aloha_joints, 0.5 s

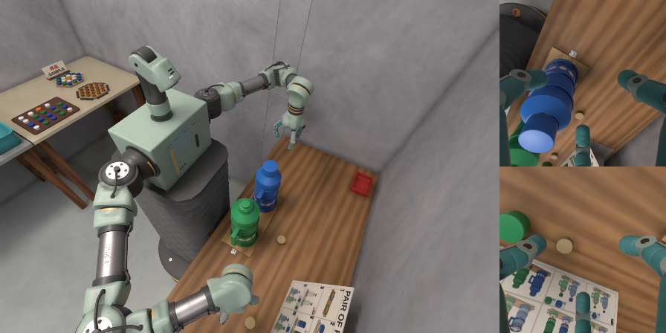R joints 80 54 -85 108 -131 108 114, 466 -285 183, -1 0 -100, 8 100 0, 84, tips 0 -50 147, 43 25 147, -43 25 147. L joints 93 67 -71 125 -128 137 68, 368 330 342, 0 0 -100, 51 86 0, 81, tips 0 49 146, 42 -25 146, -42 -24 146. Torso joints 427. Base. Camera 533 -390 1025, -27 57 -78, 88 48 4
[1.631, 1.174, -1.245, 2.180, -2.225, 2.384, 1.185, 0.57, 0.000, 0.049, 0.146, 0.042, -0.025, 0.146, -0.042, -0.024, 0.146, 1.391, 0.939, -1.484, 1.886, -2.284, 1.878, 1.997, 0.59, 0.000, -0.050, 0.147, 0.043, 0.025, 0.147, -0.043, 0.025, 0.147, 0.427, 0.000, 0.000, 0.000]

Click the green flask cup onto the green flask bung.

[1.631, 1.176, -1.246, 2.179, -2.226, 2.384, 1.183, 0.57, 0.000, 0.048, 0.146, 0.043, -0.025, 0.147, -0.042, -0.024, 0.146, 1.272, 0.960, -1.489, 1.449, -2.223, 1.655, 1.642, 0.59, 0.000, -0.050, 0.147, 0.043, 0.025, 0.147, -0.043, 0.025, 0.147, 0.427, 0.000, 0.000, 0.000]
